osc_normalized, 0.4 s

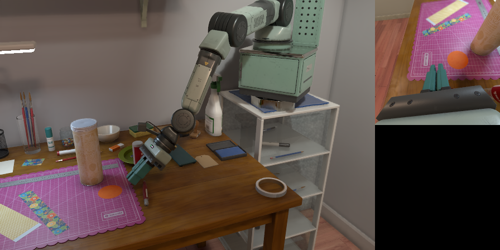R 721 -153 76, 64 -38 -67, -47 -88 4, 7. Camera 1295 439 573, -76 -53 -38, -56 83 -1

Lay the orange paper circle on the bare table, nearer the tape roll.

[0.040, -0.326, -0.213, -0.016, -0.152, -0.103, 0.82]
